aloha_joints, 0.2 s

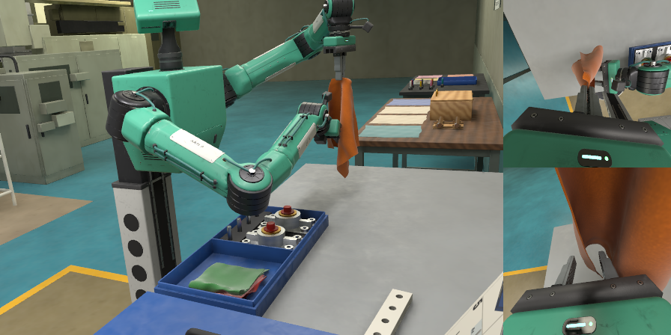R joints 65 10 -70 103 74 -51 -6, 488 225 196, 0 84 -54, 100 -1 -1, 45. L joints 119 45 -90 101 -65 106 -140, 528 225 399, -1 0 -100, -34 -94 1, 3. Torso joints 678. Base. Camera 871 -1184 526, -42 87 -27, 91 41 -7
[2.074, 0.788, -1.565, 1.766, -1.135, 1.850, -2.448, 0.03, 1.138, 0.176, -1.228, 1.797, 1.284, -0.897, -0.096, 0.41, 0.678, 0.000, 0.000, 0.000]

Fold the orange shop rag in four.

[2.074, 0.788, -1.565, 1.766, -1.135, 1.850, -2.448, 0.05, 1.139, 0.176, -1.227, 1.795, 1.287, -0.898, -0.098, 0.35, 0.678, 0.000, 0.000, 0.000]
